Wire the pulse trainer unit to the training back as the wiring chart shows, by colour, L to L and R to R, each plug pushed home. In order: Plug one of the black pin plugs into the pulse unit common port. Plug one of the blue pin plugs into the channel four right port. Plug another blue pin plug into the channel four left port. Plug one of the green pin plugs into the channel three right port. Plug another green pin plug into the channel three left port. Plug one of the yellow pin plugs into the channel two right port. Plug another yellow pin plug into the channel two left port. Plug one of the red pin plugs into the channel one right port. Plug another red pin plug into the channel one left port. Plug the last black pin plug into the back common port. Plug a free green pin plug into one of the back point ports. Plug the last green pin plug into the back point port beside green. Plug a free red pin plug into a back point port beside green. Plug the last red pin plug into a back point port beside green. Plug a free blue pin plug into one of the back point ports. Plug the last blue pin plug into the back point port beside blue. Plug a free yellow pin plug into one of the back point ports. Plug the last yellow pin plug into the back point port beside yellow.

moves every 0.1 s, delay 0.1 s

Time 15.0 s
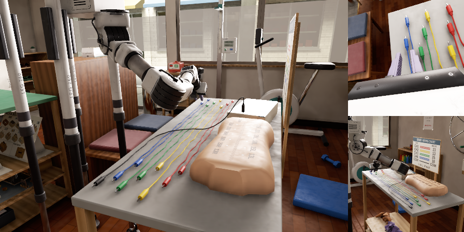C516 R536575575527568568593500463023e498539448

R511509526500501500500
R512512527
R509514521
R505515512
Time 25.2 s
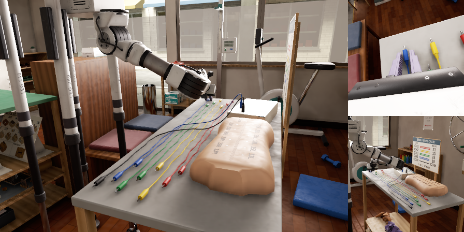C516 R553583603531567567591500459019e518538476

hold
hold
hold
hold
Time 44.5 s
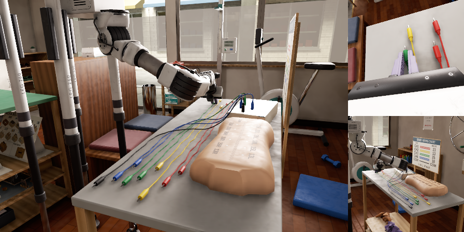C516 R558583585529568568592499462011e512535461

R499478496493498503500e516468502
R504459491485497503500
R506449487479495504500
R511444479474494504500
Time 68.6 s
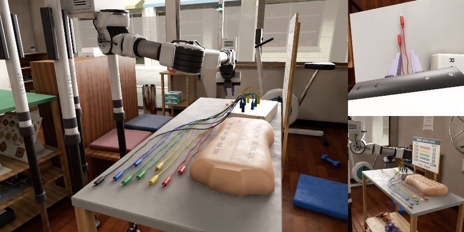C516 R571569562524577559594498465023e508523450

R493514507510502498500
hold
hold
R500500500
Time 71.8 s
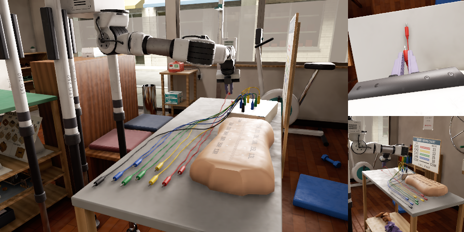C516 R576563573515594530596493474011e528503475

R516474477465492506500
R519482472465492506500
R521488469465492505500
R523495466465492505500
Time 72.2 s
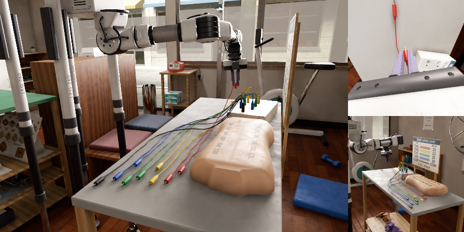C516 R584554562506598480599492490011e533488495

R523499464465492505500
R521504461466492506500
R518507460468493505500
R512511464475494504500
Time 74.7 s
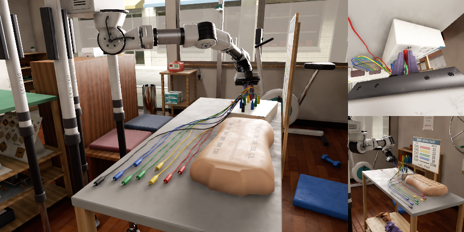C516 R593565541503573431600500504011e534495517

hold
R499499501500500500511
hold
hold
hold
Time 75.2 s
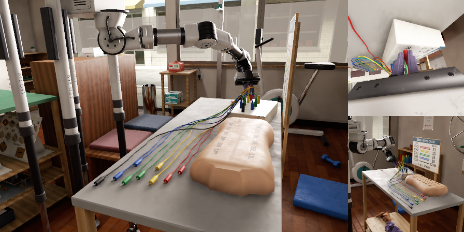C516 R593565541503573431600500504020e534495518

hold
hold
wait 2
R500490509502501500500
R500481519506502499500
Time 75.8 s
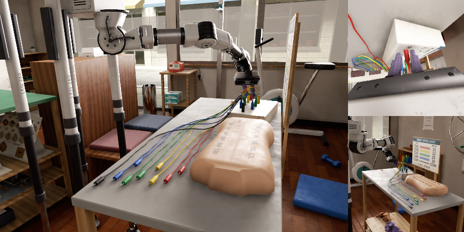C516 R593565541503573432600500504022e534495518

R497476528516503497500
R494479530526506495500
R491483531533507494500
R488489532536508495500
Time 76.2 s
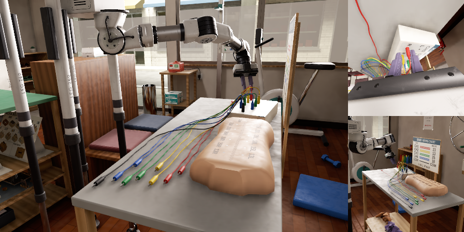C516 R591556552503587452600495498022e534488509

R486496531536508495500
R485501530536508495500
R485508528536508494500e491527442
R486514526536508494500e488537444
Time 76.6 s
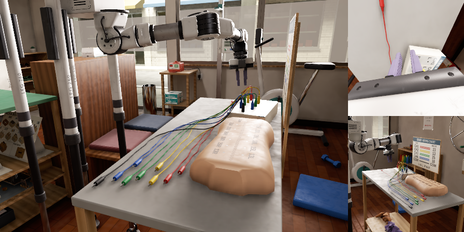C516 R586555564509600497598491485022e532491488

R488520524536508495500
R489524521536508495500
R490527519536507495500
R491530517534507494500
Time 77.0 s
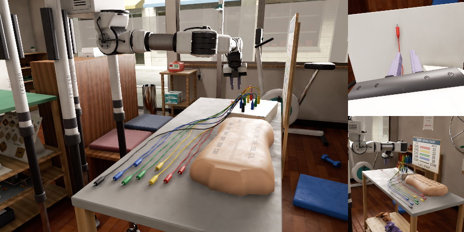C516 R582563573519589542595494470022e524511469

R493528514528506495500
R494523511520504497500
R496513506
R498505503504501499500
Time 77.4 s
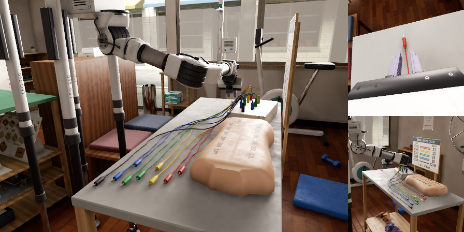C516 R579574578527569567593500463022e515529462

hold
R500501500500500500500
hold
hold
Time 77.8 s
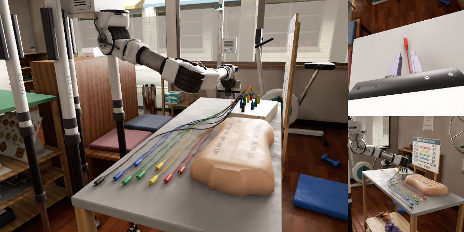C516 R579574578527568568593500463022e515529462

R503502509500501500497
R508505518
R511509527500502500500
R513512528500503500500
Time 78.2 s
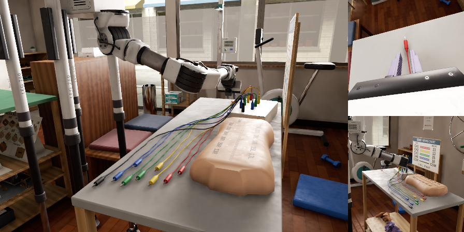C516 R582576584528568567592500461019e518530468

R509515522
R506515513
R503514505
R501510502
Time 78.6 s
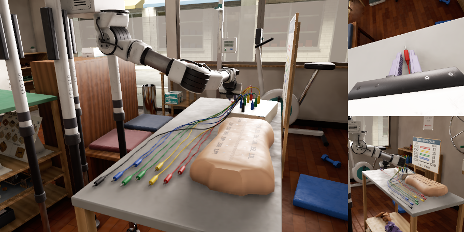C516 R584581591529568567591500460019e520533475

R500506500
hold
hold
R500504500499500501481
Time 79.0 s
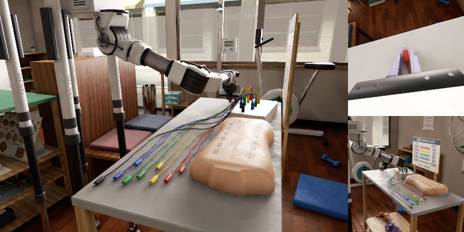C516 R585582591530568567591500459019e520533475

hold
hold
hold
hold
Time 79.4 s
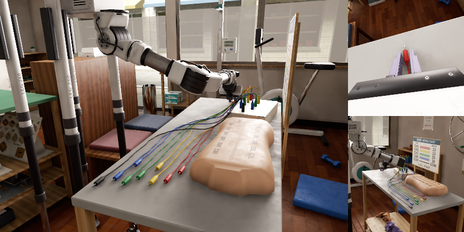C516 R585582590530568567591500459012e520533475

R497504501
hold
hold
R498490499495499502500
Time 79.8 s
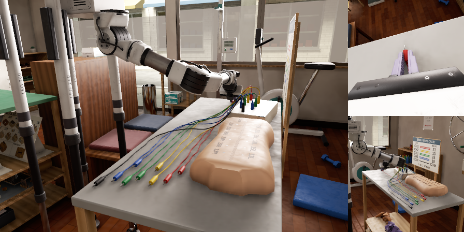C516 R585582590530568567591499459011e520533475

R499475496490497503500
R503456493480495504500
R505447488472493505500
R508444481466492506500
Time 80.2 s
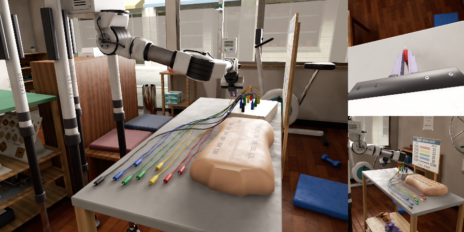C516 R586568588523583550594495465011e528515480

R511450473465492506500
R514461464464492506500
R517473456464492506500
R519484451464491507500
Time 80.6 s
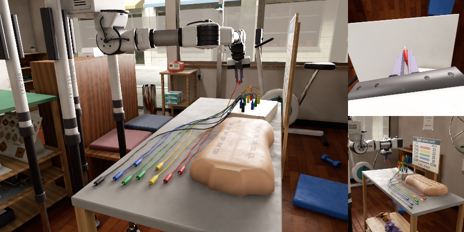C516 R590551575512599508597490479011e533492496

R520492448464491507500
R520498446464492506500
R521502444464492506500
R519510442465492506500
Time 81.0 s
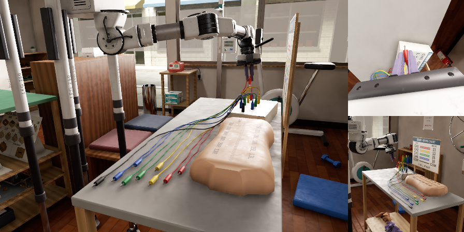C516 R599550552503590457600495497011e534487512

R517517444467492506500
R511523455475494504500
R505523469484496502500
R501515483492498501500
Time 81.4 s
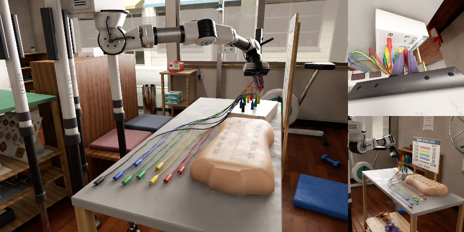C516 R602557537503575433600500504011e534494519

hold
hold
hold
R501501500
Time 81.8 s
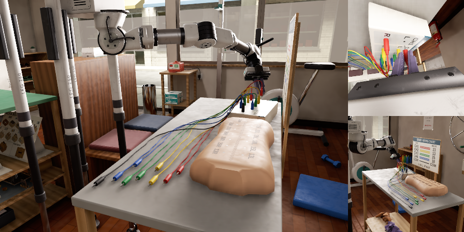C516 R602558535503573431600500504011e534495519

R501505499
R501509499
R501508499
R500506500
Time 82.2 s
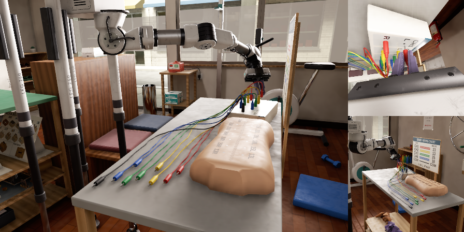C516 R603561535503573431600500504011e534497520

R500504500
R500505500
R500508500
R500512501
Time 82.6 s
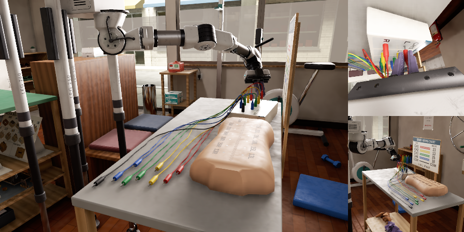C516 R603563535503572431600500504011e534498520

R500514501
R500513501
R500512501
hold
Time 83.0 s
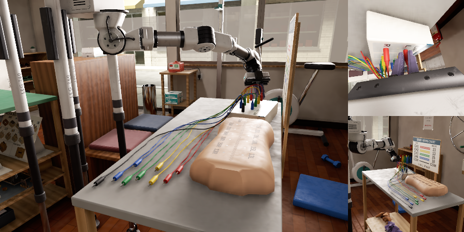C516 R603565535503572430600500504011e533500521

R500504501
R500500501
R500499501
hold
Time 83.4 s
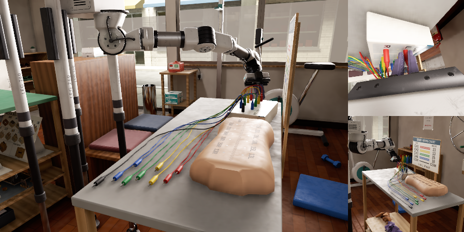C516 R603565535503572431600500504011e534499520

hold
R500499501501500500511
hold
hold
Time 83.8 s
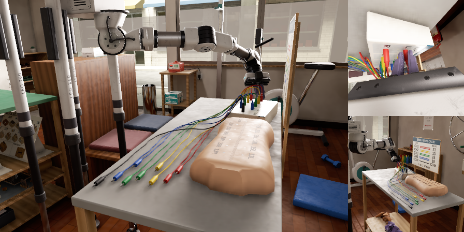C516 R603565535503573432600500504011e534499520

hold
hold
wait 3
R500490509499500499500
R498479519500502498500
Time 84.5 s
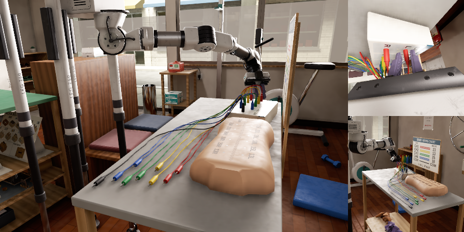C516 R603565535503573432600500504022e534498521

R487468529500507495500
R475462531501513491500
R460461532501517489500e497464499
R451463527501519487500e495453495
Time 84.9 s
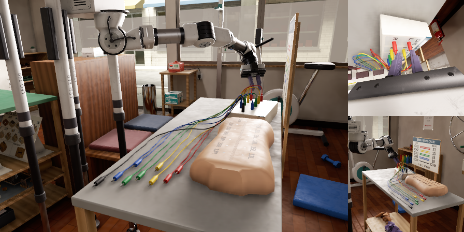C516 R596552546501573432599491493022e533489523

R443467520501520487500e493448491
R440471511502521487500e492453482
R441476494502522487500
R445483476502523486500
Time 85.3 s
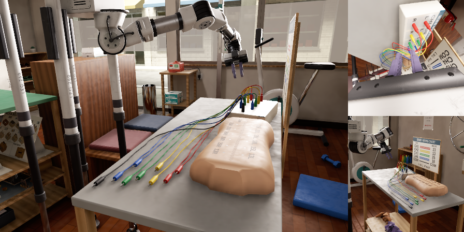C516 R574539554497575434591474467022e530470516

R453492458502524486500
R460498447502525486500e487477439
R465502440502525485500e483480437
R467504438502525485500e481490433
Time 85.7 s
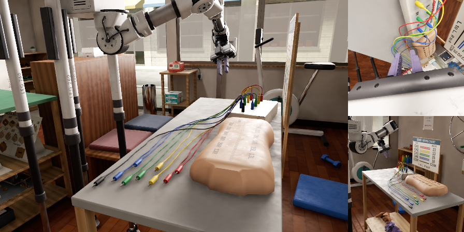C516 R556536537493577437569458441022e525459493

R467505438502526484500e477496430
R468505439502526484500e472501429
R468505439502526483500e466503432
R469505439502526483500e460508431
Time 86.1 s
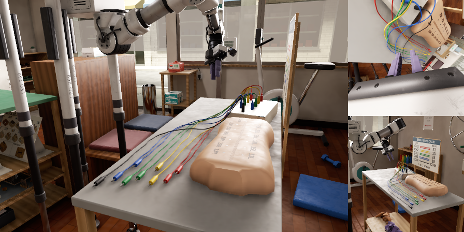C516 R542538510490581443529447420022e514458466

R469505439502527483500e453509434
R469504439502527483500e445505440
R469504440502526483500e438511443
R469504440501526483500e433510450
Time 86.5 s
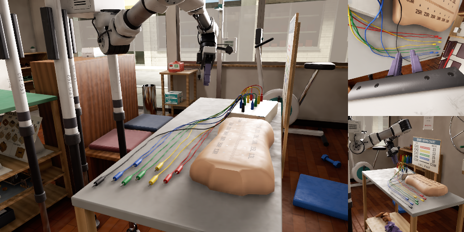C516 R531540488490585448490447415022e492462441

R469505440497526484500e433503461
R469505439493526484500
R469505439491525485500
R469504438490525485500e438510480
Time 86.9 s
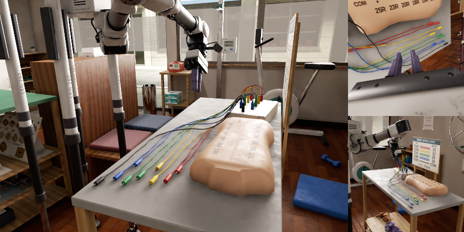C516 R518542463492585447450451429022e466461428

R469504438490525485500e438516483
R469505438491525485500e439513490
R469505438490525485500
R468505439490525486500
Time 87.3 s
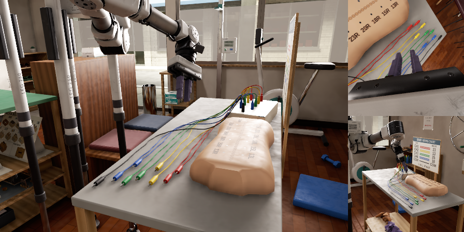C516 R504544435488578439417459462022e441466424

R468507439491524486500
R466509441491523486500
R461516448491522487500
R456524457492521487500
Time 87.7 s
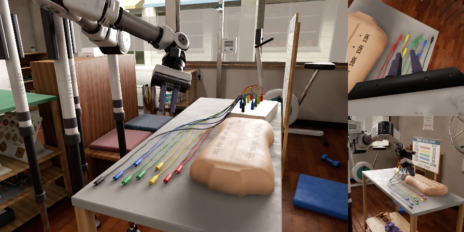C516 R492547414483574435404472492022e421469425

R452534471492520487500
R450540483492519488500e464526507
R451544493493518489500e471524507
R454543497494516490500e472524508
